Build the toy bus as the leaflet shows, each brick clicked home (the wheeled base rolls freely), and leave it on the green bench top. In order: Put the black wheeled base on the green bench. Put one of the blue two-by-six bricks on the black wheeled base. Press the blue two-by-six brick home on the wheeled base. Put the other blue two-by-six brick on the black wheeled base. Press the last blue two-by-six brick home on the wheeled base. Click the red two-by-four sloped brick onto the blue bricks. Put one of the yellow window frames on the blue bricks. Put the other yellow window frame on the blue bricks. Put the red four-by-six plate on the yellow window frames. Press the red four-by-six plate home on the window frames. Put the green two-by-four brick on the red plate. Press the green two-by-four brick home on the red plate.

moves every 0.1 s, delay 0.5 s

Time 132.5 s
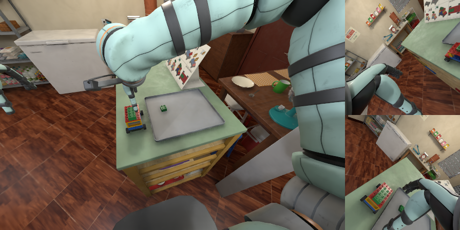C548 R470563325500600500469500595081t513489603i518589604m503590605e549495305 L404550308500600500528500404081t513510603i518411604m503411605e370535230 E483541

hold
hold
hold
hold
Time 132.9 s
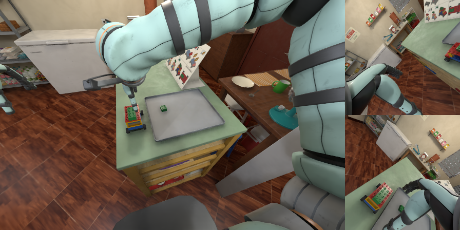C548 R470563325500600500469500595081t513489603i518589604m503590605e549495305 L404550308500600500528500404081t513510603i518411604m503411605e370535230 E483541

hold
hold
hold
hold
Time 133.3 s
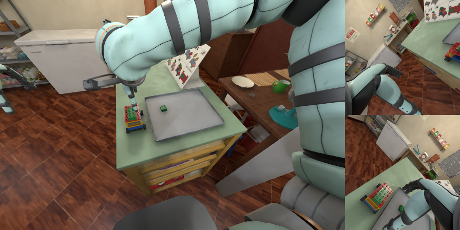C548 R470563325500600500469500595081t513489603i518589604m503590605e549495304 L404550308500600500528500404081t513510603i518411604m503411605e370535230 E483541

hold
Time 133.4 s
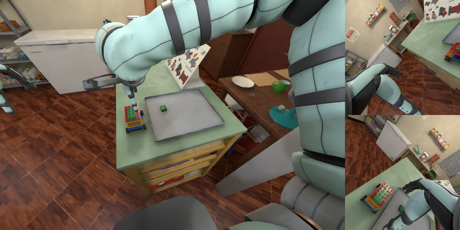C548 R470563325500600500469500595081t513489603i518589604m503590605e549495304 L404550308500600500528500404081t513510603i518411604m503411605e370535230 E483541

hold
hold
hold
hold
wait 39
done
